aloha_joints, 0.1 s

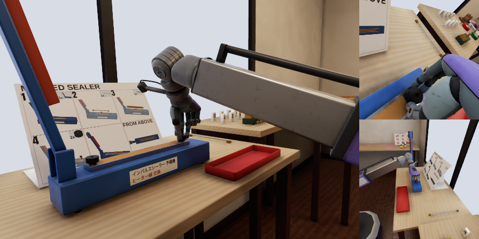R joints -14 110 255 -36 -98 67, 787 77 95, 0 0 -100, 47 -88 0, 25, tips 15 27 122, 24 66 123, 6 67 122, -9 32 79, -19 32 71. Torso joints 346. Base. Camera 275 528 236, 75 -65 -13, -66 -75 -4
[-0.245, 1.919, 0.255, -0.630, -1.710, 1.171, 0.26, 0.015, 0.027, 0.122, 0.024, 0.066, 0.123, 0.006, 0.067, 0.122, -0.009, 0.032, 0.079, -0.019, 0.032, 0.071, 0.346, 0.000, 0.000, 0.000]

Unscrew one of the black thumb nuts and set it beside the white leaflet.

[-0.241, 1.921, 0.250, -0.615, -1.677, 1.119, 0.21, 0.015, 0.031, 0.122, 0.023, 0.067, 0.123, 0.006, 0.063, 0.122, -0.009, 0.032, 0.078, -0.018, 0.032, 0.071, 0.346, 0.000, 0.000, 0.000]
